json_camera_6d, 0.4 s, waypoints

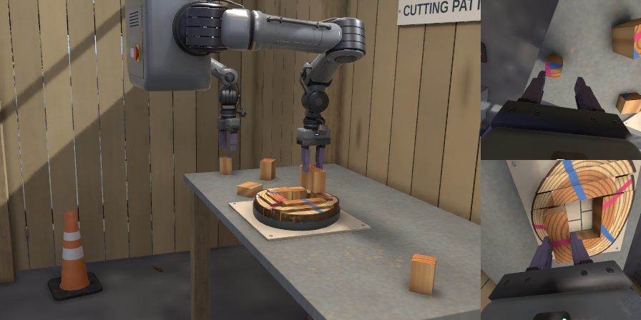R 226 22 1608, 0 98 22, -94 7 -33, 37. L -51 -54 2117, -1 98 21, 60 18 -78, 58. Base. Camera 520, 1 -98 -21
{"right": {"position": [0.226, 0.022, 1.608], "rotation": [0.337, 0.206, -0.919, -0.941, 0.069, -0.330], "gripper": 0.037}, "left": {"position": [-0.051, -0.054, 2.117], "rotation": [0.800, -0.117, 0.589, 0.600, 0.179, -0.780], "gripper": 0.058}, "base": [0.000, 0.000, 0.000]}

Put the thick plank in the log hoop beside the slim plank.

{"right": {"position": [0.226, 0.022, 1.607], "rotation": [0.338, 0.205, -0.919, -0.941, 0.069, -0.331], "gripper": 0.029}, "left": {"position": [-0.059, -0.056, 2.131], "rotation": [0.825, -0.109, 0.555, 0.565, 0.183, -0.804], "gripper": 0.058}, "base": [0.000, 0.000, 0.000]}
